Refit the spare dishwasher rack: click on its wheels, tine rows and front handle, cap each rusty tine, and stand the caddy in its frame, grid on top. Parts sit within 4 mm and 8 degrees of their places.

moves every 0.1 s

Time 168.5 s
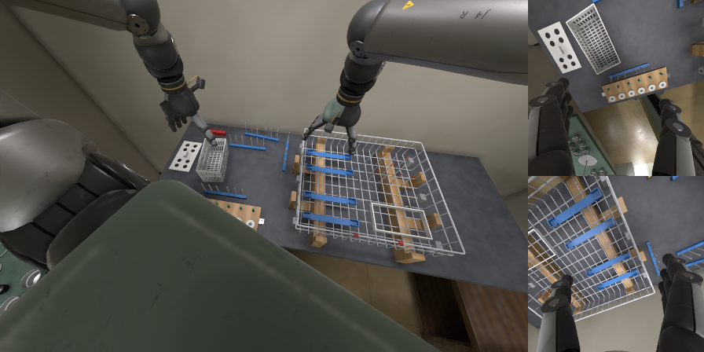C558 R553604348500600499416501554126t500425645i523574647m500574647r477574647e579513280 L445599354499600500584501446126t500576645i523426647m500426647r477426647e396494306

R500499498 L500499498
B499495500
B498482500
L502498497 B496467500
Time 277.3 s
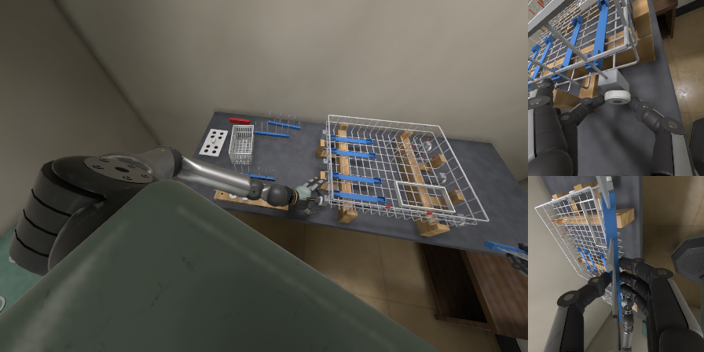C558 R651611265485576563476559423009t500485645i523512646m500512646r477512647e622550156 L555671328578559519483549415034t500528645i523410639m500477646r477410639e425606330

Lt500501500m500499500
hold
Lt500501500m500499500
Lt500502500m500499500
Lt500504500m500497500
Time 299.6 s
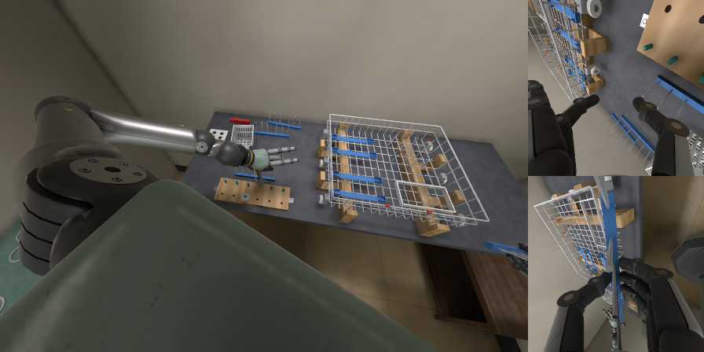C558 R651610265485576563476559423009t500485645i523512646m500512647r477512647e622550156 L508646353566569530426567511050t500534645i523399631m500467647r477397629e391566329

L446514482530526519500
L451522481529526519500
L456527476529527520500
L461529471528528520500
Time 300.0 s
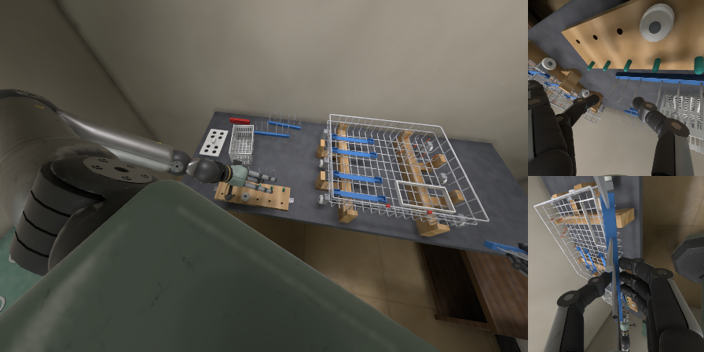C558 R651610266485576563476559423009t500485645i523512646m500512647r477512647e623550156 L487656344558574535427528563050t500534645i523399631m500467647r477398629e383557321

L469525470524524518500
L476522472519520515500
L485517482511511509500
L492514491504504503500
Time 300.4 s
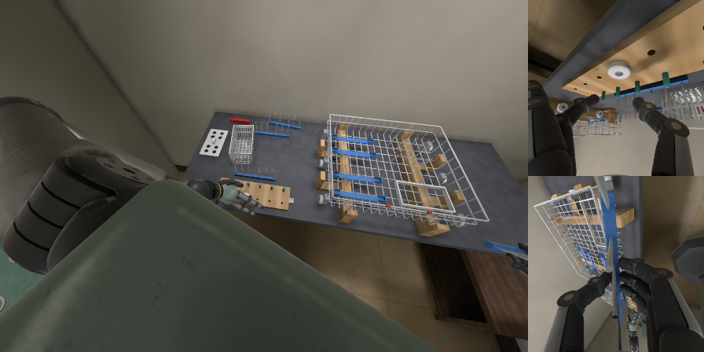C558 R651610266485576563476559423009t500485645i523512646m500512647r477512647e623550156 L478665334553576538443499582050t500534645i523399631m500467647r477398629e382560320

L496508497
hold
hold
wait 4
L500500499
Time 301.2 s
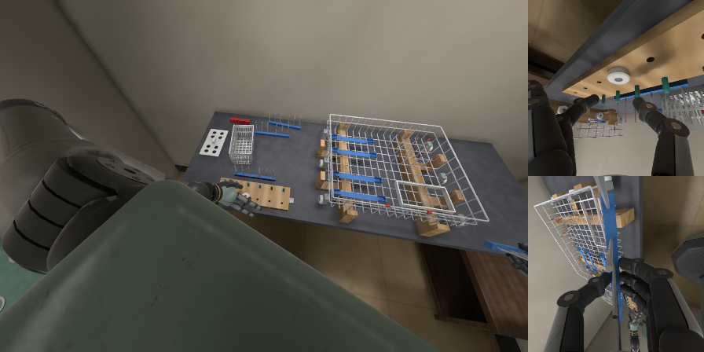C558 R651610266485576563476559423009t500485645i523512646m500512647r477512647e623550156 L477666334553576538443499582050t500534645i523399631m500467647r477398629e382561320

hold
hold
hold
L500511499i500498498m500501500
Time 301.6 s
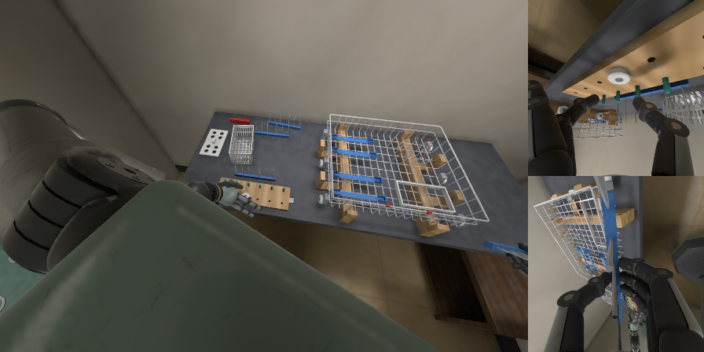C558 R651610266485576563476559423009t500485645i523512646m500512647r477512647e623550156 L478667334553576538443499582050t500534645i523399631m500467647r477398629e382561320

L501522499t500496499i500499499m500507499r500501501
L500522499t500499500i500498498m500501500r500500499
L499517500t500498500i500498498m500503500r500501500
L499509500t500493499i500500499m500508498r500503502
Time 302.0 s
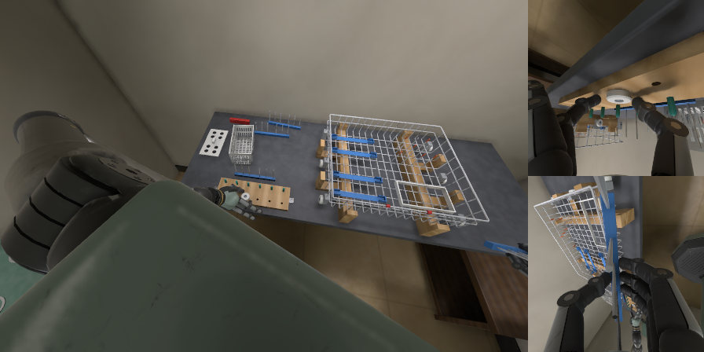C558 R651610266485576563476559423009t500485645i523512646m500512647r477512647e623550156 L478675334553575538443499582045t500532644i523400631m500471646r477399630e384569320

Lt500498500i500498498m500503500r500499499
Lt500495501m500504501
Lm500502501
Lm500504501
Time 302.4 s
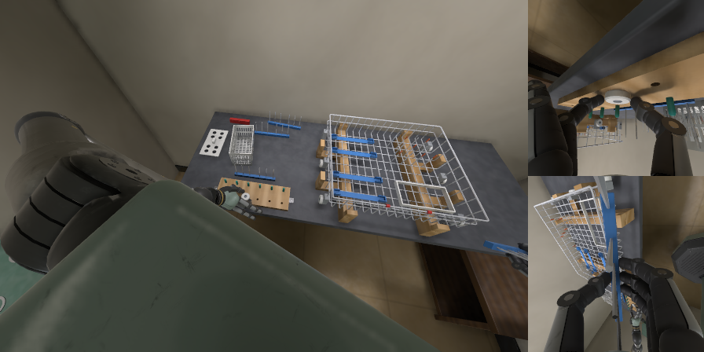C558 R651610266485576563476559423009t500485645i523512646m500512647r477512647e623550156 L478675334553575539443498582037t500530645i523401632m500476647r477398629e385569321

Lt500495500m500504500
Lt500494500
Lt500496499m500504499
Lt500492498i500499499m500511497r500501501
Lt500487496i500502502m500519493r500503503
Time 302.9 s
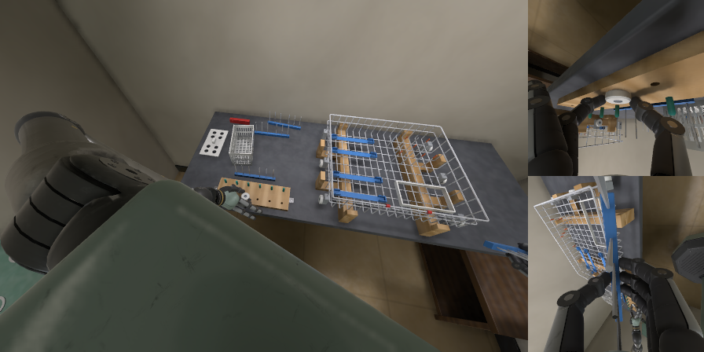C558 R651611266485576563476559423009t500485645i523512646m500512647r477512647e623550156 L478675334553575539443498582033t500529645i523401632m500478647r477398629e385569321

Lt500485496i500506504m500519493r500506505
Lt500485496i500507505m500519493r500506505
Li500506505r500506505
Li500507504r500506505
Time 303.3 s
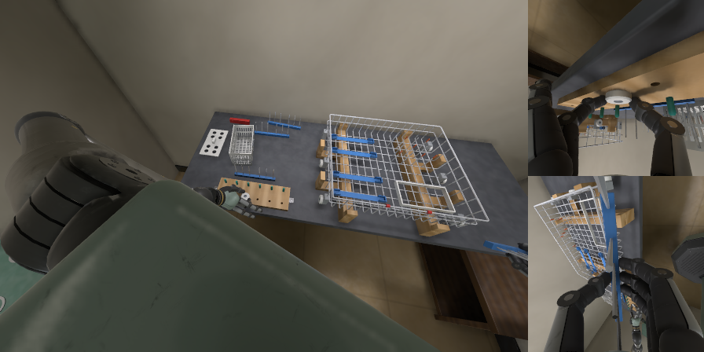C558 R651610266485576563476559423009t500485645i523512646m500512647r477512647e623550156 L478675334553575539443498582032t500529645i523408638m500480646r477405635e385569321

Li500507504r500507504
Li500506504r500507504
Lt500486496i500507504m500516494r500507504
Lt500488497i500506503m500514496r500507504
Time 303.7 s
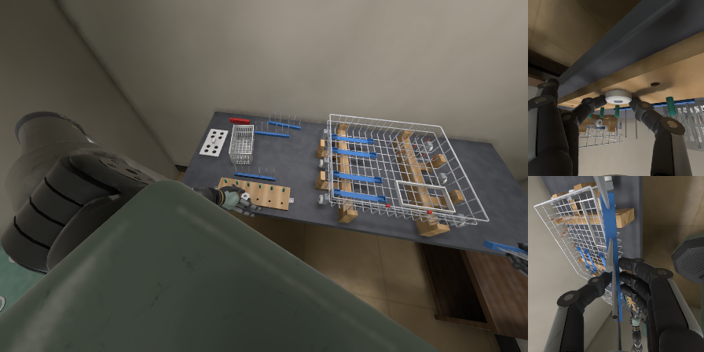C558 R651610266485576563476559423009t500485645i523512646m500512647r477512647e623550156 L478675334553575539443498582032t500529645i523416643m500479646r477413640e385569321

L500500498t500489497i500503502m500513496
L500496498t500490498i500503501m500511497r500506503
L499491498t500491498r500505503
L499487499t500493499i500501500m500507498r500505503
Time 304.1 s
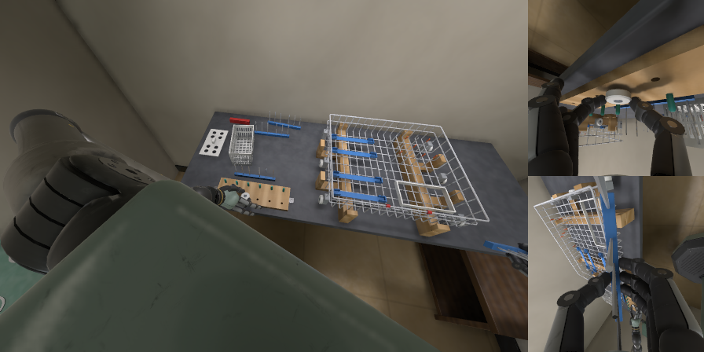C558 R651610266485576563476559423009t500485645i523512646m500512647r477512647e623550156 L478673334553576538443499582032t500529645i523420644m500479646r477419643e384568320

L500483500499499499500t500496499i500498499m500504499r500499500
L502477506496497497500i500494497r500495497
L505472514492493494500i500493496r500492496
L510466525485485489500i500493496r500492496
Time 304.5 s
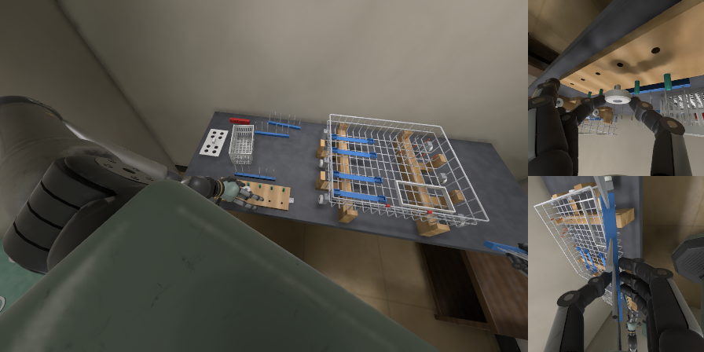C558 R651610266485576563476559423009t500485645i523512646m500512647r477512647e623550156 L480662338555575536436510576033t500529645i523415642m500478647r477415641e382560320

L513462533478479485500
L516462539474476484500t500495499i500496498m500506498r500497498
L517464544472474483500i500499499m500507498r500500499
L518471547471475484500t500494499i500501501m500508498r500501500
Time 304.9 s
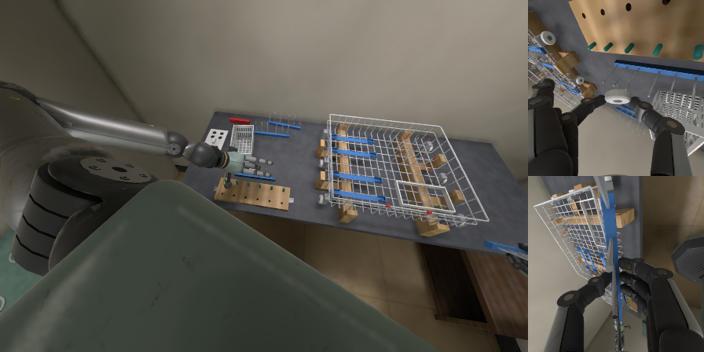C558 R651610266485576563476559423009t500485645i523512646m500512647r477512647e623550156 L488647357561573530422550537033t500529645i523411639m500478647r477411639e381552320

L519480547472477485500t500493498i500503502m500509497r500504502
L517487542476479488500i500506503m500510497r500505503
L512494532482485492500t500493498i500505503m500511497r500506503
L507498518489491495500i500505502r500506503
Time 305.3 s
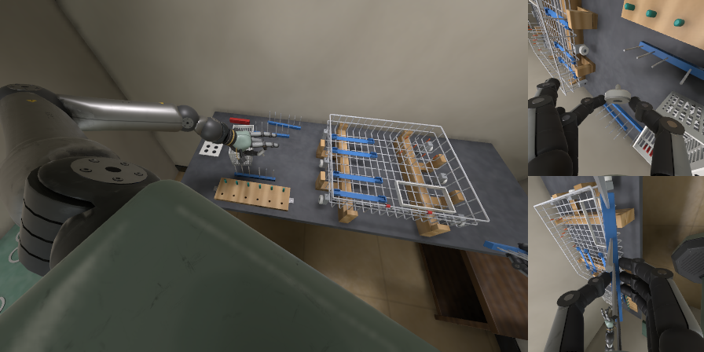C558 R651610265485576563476559423009t500485645i523512646m500512647r477512647e623550155 L495642373566572524427568497032t500528645i523416642m500478646r477416642e385557324

L503499506t500494499i500505502m500509498r500505503
Lt500496499i500501500m500506498r500500501
Li500496498r500496498
Li500493496m500505498r500493496
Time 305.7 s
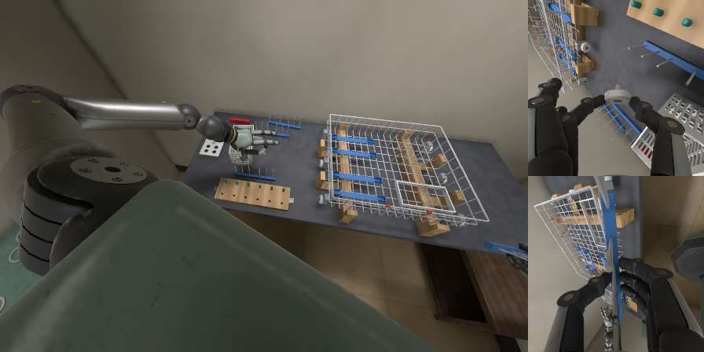C558 R651610265485576563476559423009t500485645i523512646m500512647r477512647e623550156 L495642374566571524428569494033t500528645i523417642m500478646r477417643e386558326

Li500493496r500494496
B501499500
Li500496498m500506499r500496498 B506494500
L499499499 B514485500
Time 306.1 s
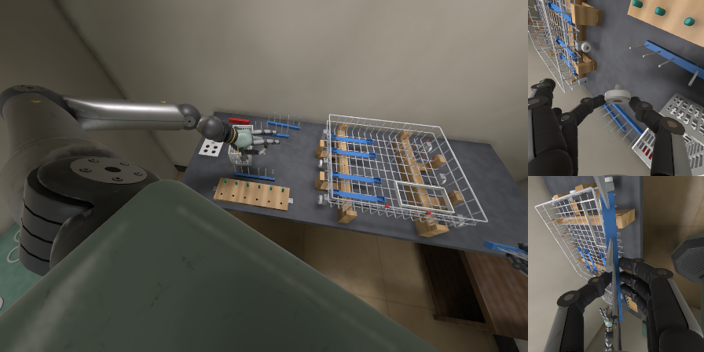C558 R652610266486576563476560423009t500485645i523512646m500512647r477512647e623550156 L496642374566571524428569495033t500528645i523411639m500478646r477410639e387558326

B523474500
B532465501
B538459501
B541456500
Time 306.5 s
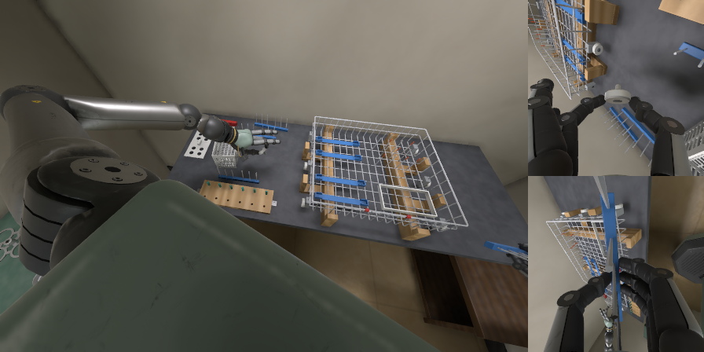C558 R652611265485576563476559423009t500485645i523512646m500512647r477512647e620550155 L496642374566571524428569495033t500528645i523410638m500478647r477409638e383558325

B541456500
B539458501
B535463501
B527471500
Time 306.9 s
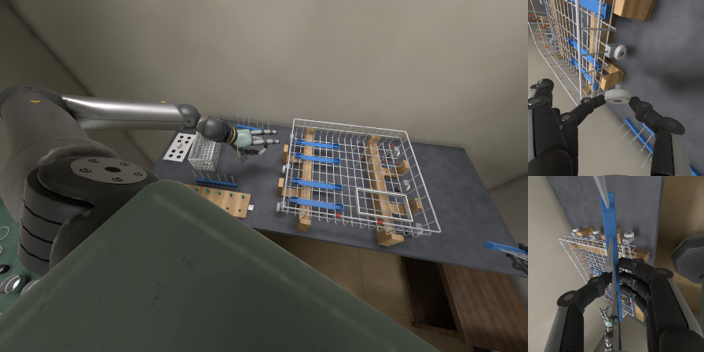C558 R651611265485576563476559423009t500485645i523512646m500512647r477512647e619550155 L494642373566572524427569495033t500528645i523410638m500478647r477409639e382558325

B519479500
B511488500
hold
hold
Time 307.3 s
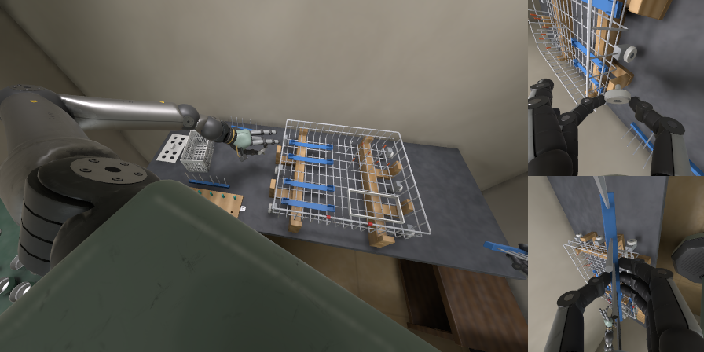C558 R650611265485576563476559423009t500485645i523512646m500512647r477512647e621550155 L494642373566571524428569495033t500528645i523410638m500478647r477409639e385557325

hold
hold
hold
hold
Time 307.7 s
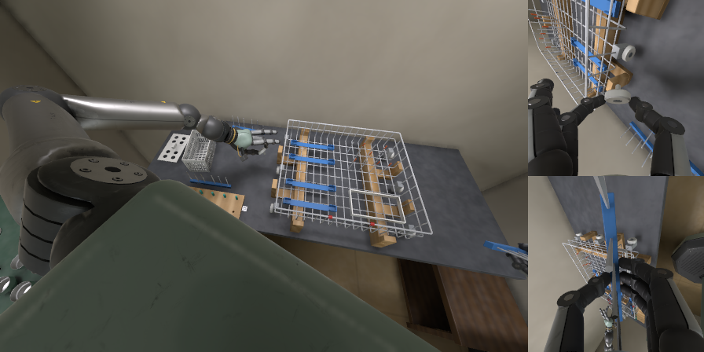C558 R651610266485576563476559423009t500485645i523512646m500512647r477512647e623550156 L495642374566571524428569495033t500528645i523410638m500478647r477409639e386558325

hold
hold
hold
hold
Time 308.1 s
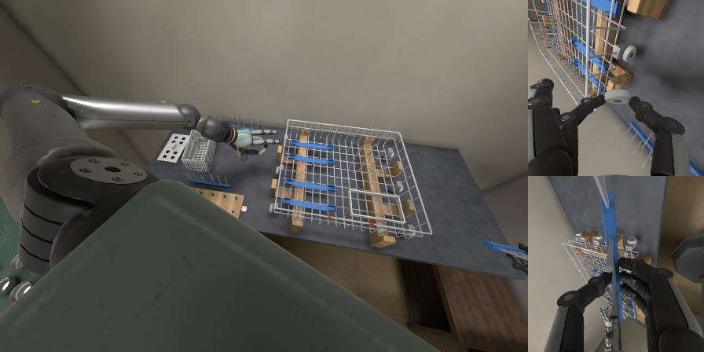C558 R651610265485576563476559423009t500485645i523512646m500512647r477512647e623550156 L495642374566571524428569495033t500528645i523410638m500478647r477409639e386558325

L504507512492494497500
L510517526483487493500
L515525539475481490500
L517531547468476488500
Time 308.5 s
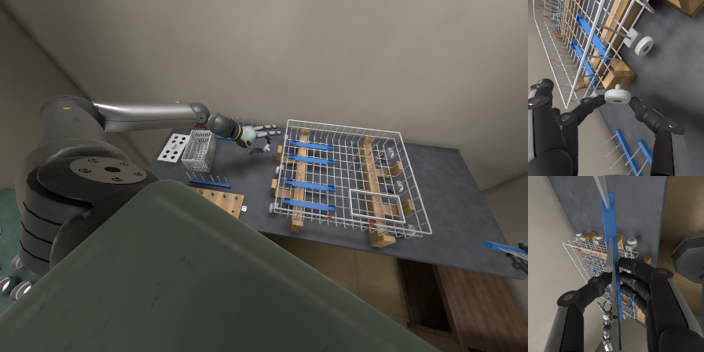C558 R651610266485576563476559423009t500485645i523512646m500512647r477512647e623550156 L500651387570570518441570459033t500528645i523410638m500478647r477409639e393566331

L519533550466475488500
L518533549466476490500t500495499i500502501m500509498r500501501
L517530545468477491500t500494499i500504502m500510497r500503501
L516527539471480493500t500493499i500506503m500511497r500503502e560523520
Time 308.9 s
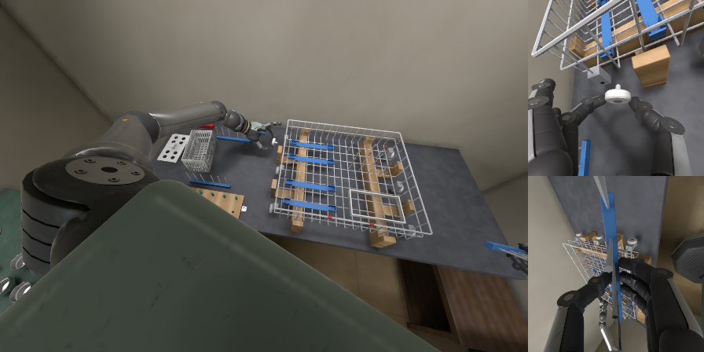C558 R651610265485576563476559423009t500485645i523512646m500512647r477512647e622550155 L509665406575565509474543414033t500528645i523412640m500478647r477411640e414583340

L512521528481486496500i500507504r500504502e550512516
L509514518491492498500i500506503r500506503
L503508508497497500500i500505503m500509497
Lt500495499i500502501m500506499
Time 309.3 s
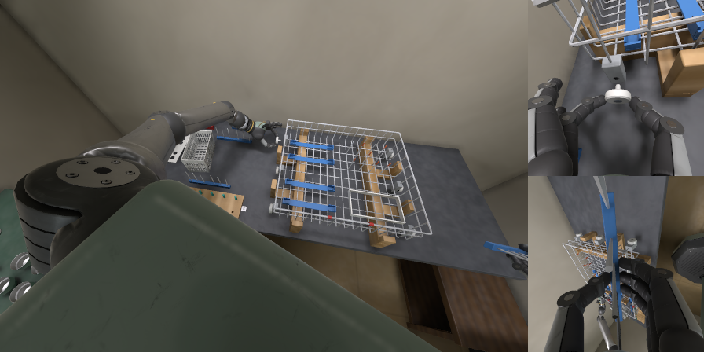C558 R651611265485576563476559423009t500485645i523512646m500512647r477512647e622550155 L512671413576564507484530406032t500528645i523419643m500478646r477417642e430587344

L498500500t500496499i500497499m500505499r500499499
Li500494497r500495498
Li500493496m500506498r500494497
Li500494497r500495497
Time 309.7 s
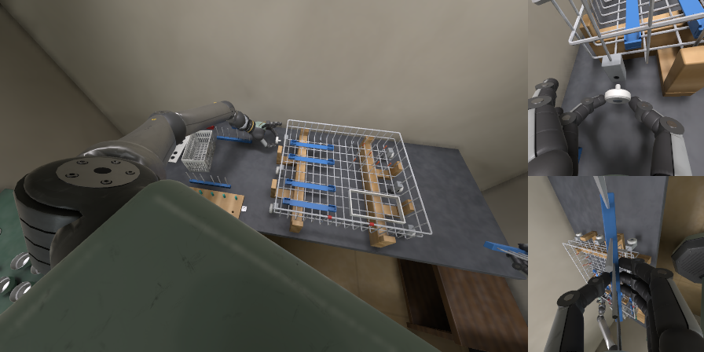C558 R651610265485576563476559423009t500485645i523512646m500512647r477512647e622550155 L512671413576564508484531406033t500528645i523413641m500478647r477412640e431587344

hold
L501499499
L503500500500501499500i500499499r500498499
L505500501i500498498
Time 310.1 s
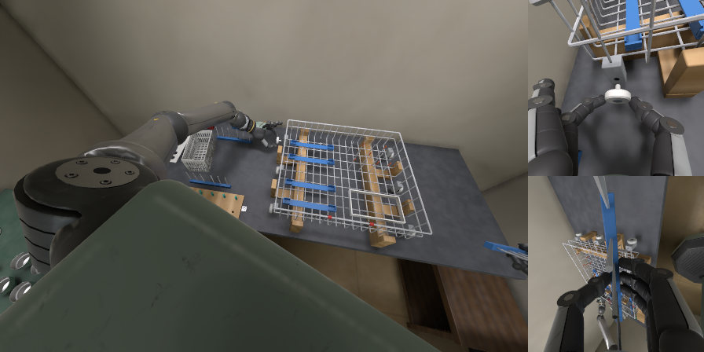C558 R651610265485576563476559423009t500485645i523512646m500512647r477512647e622550155 L514671413577564507483531406033t500528645i523410639m500478647r477410639e432587345

L506500501500501499500
L504500500i500499499
hold
hold
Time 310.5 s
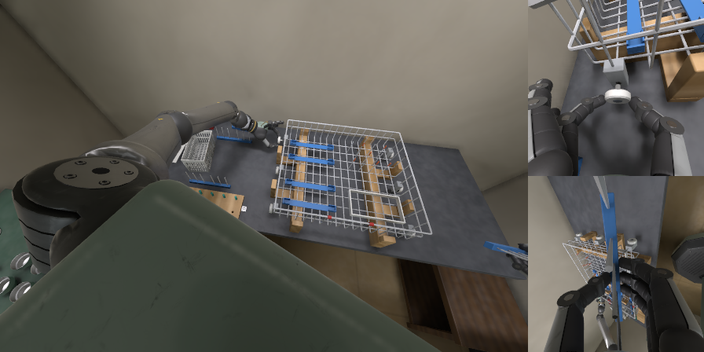C558 R651611265485576563476559423009t500485645i523512646m500512647r477512647e622550155 L515671414577563507483531407033t500528645i523409638m500478647r477409638e435587345

hold
hold
hold
L500499499500501500500
L500499498500501501500
